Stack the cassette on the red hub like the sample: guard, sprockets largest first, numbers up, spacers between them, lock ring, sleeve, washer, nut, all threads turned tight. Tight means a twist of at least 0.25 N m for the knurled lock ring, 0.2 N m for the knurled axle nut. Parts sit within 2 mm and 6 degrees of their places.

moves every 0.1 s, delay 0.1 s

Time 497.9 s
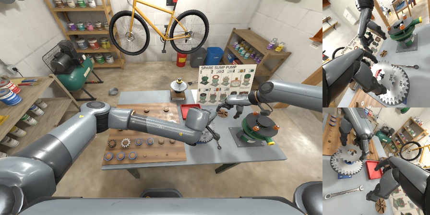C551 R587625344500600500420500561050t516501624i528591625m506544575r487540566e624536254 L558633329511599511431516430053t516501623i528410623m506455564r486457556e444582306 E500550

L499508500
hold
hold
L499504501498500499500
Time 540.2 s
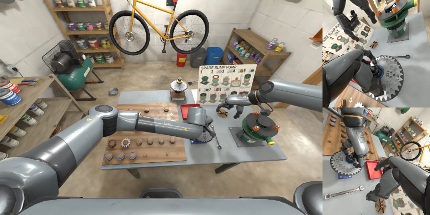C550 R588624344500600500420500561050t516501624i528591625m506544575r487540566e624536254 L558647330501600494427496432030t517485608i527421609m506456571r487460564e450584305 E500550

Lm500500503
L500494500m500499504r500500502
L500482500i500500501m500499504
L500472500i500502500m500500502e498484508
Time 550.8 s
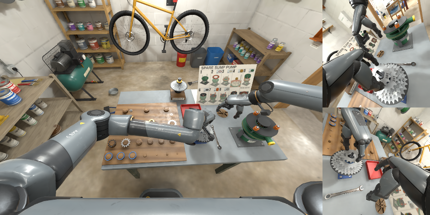C551 R587624344500600500420500561050t516501624i528591625m506544575r487540566e624536254 L558635329512599510425516435036t515490624i527420625m506455564r486457557e442588302 E500550

L499507500496498496500
L499504500
L500502499500500500500
L500502500
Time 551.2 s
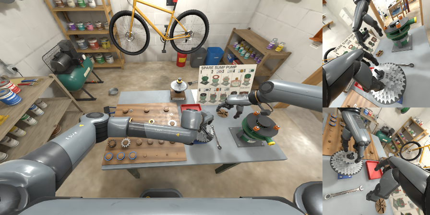C551 R588624344500600500420500561050t516501624i528591625m506544575r487540566e624536254 L558637329516599505427515433036t515490624i527420625m506455564r486457557e441590301 E500550

L501501501
L501500501
L501500501499500501500
L501501501497500503500
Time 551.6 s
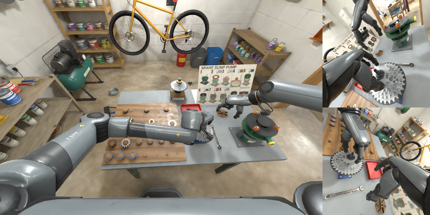C551 R587624344500600500420500561050t516501624i528591625m506544575r487540566e624536254 L558638329516599505427515433036t515490624i527420625m506455564r486457557e442589301 E500550

L501501501496500504500
L502501502496500505500
L502502502495500505500
L501502501495500505500
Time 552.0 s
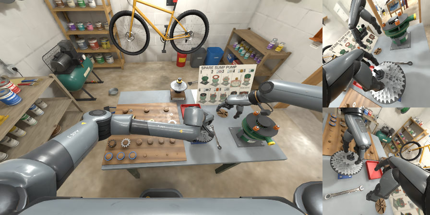C551 R587624344500600500420500561050t516501624i528591625m506544575r487540566e624536254 L558639330509600499426506433036t515490624i527420625m506455564r486457557e446586303 E500550

L500502500497500504500
L500503500
L500502500499500501500
hold
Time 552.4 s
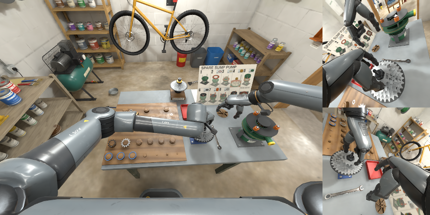C551 R587624344500600500420500561050t516501624i528591625m506544575r487540566e624536254 L558640330504600495426500432036t515490624i527420625m506455564r486457557e448585304 E500550

hold
hold
L500503500
L499506500
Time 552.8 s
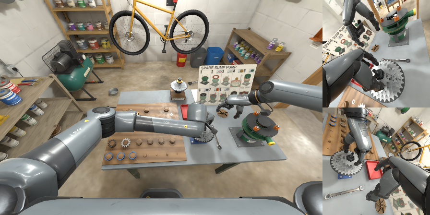C551 R587624344500600500420500561050t516501624i528591625m506544575r487540566e624536254 L558640330504600494426499432036t515490624i527420625m506455564r486457557e448585304 E500550

L499505499e499499500
hold
L500500500
hold
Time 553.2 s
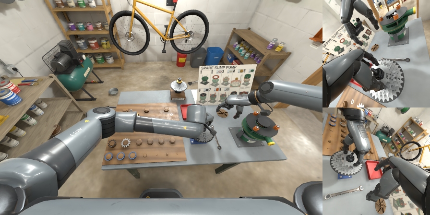C551 R587625344500600500420500561050t516501624i528591625m506544575r487540566e624536254 L558642330504600494426499432036t515490624i527420625m506455564r486457557e448585304 E500550

Lm500500499r500500499
Lt502489499i499509499m500500502r500501501
Lt502499500i500499500m500501507r500501505
Lt502506500i501492500m500500508r500503508
Lt502508500i501491500m500500506r500502507
Lt501508500i501490500m500500505r500501505
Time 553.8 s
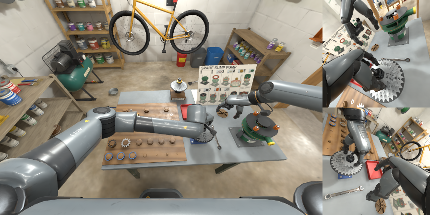C551 R587625344500600500420500561050t516501624i528591625m506544575r487540566e624536254 L558642330504600494426499432040t517492624i527416625m506456571r487460563e448585304 E500550

Lt500503500i500496500
Li500499500
Li500501500
hold
L500498500i500501500
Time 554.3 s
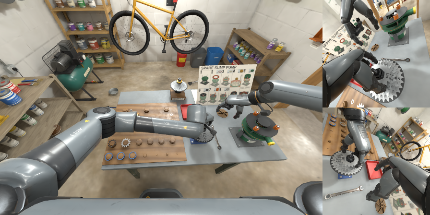C551 R587625344500600500420500561050t516501624i528591625m506544575r487540566e624536254 L558642330504600494426499432047t517497624i527410625m506456575r487460566e448585304 E500550

L500490500
L499482500
L499477500
L500474500
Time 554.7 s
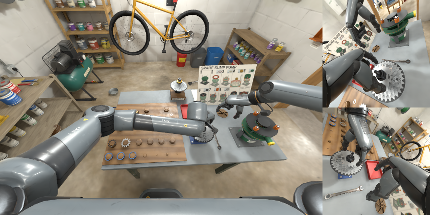C551 R587625344500600500420500561050t516501624i528591625m506544575r487540566e624536254 L558635330504600494426499432047t517497624i527411625m506456575r487460566e447583305 E500550

L500475499
L500479500
L500488500
hold
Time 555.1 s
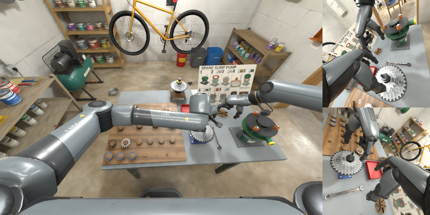C551 R587625344500600500420500561050t516501624i528591625m506544575r487540566e624536254 L558627330504600494426499432047t517497624i527411625m506456575r487460566e447580307 E500550

L500499500
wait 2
Lt500502500i500498500
Lt500506500i501492501
Lt500512499i501488500
Lt500513498i501488498
